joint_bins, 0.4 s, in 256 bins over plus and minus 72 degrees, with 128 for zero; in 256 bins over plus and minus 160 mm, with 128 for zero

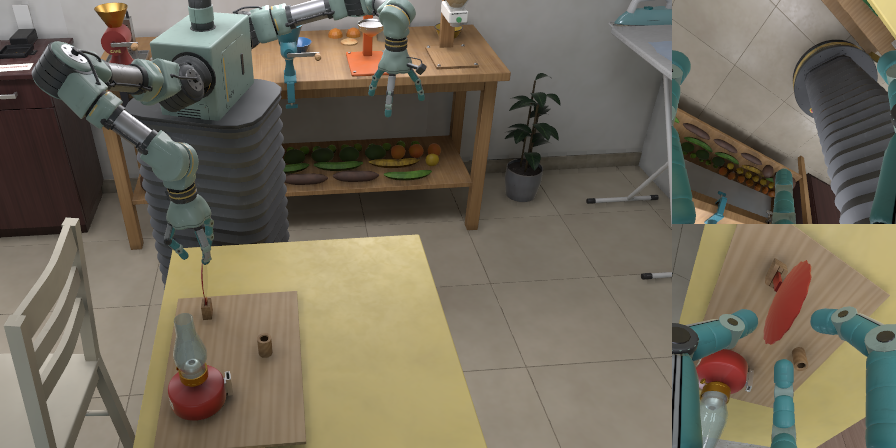R joints 28 123 -63 125 -92 53 151, 208 -540 202, 7 3 -100, 94 34 8, 48, tips 0 -32 146, 28 16 147, -28 16 146. L joints 105 21 -92 83 -115 117 -66, 537 83 336, 0 0 -100, 0 -100 0, 142, tips 0 82 147, 71 -41 147, -71 -41 147. Torso joints 426. Base. Camera 822 -1618 1107, -21 79 -57, 97 25 -1

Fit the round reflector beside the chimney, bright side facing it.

125 121 123 127 119 122 138 58 128 130 128 124 126 127 131 126 127 128 128 128 128 128 128 128 255 128 128 128 128 128 128 128 128 128 128 128 128 128
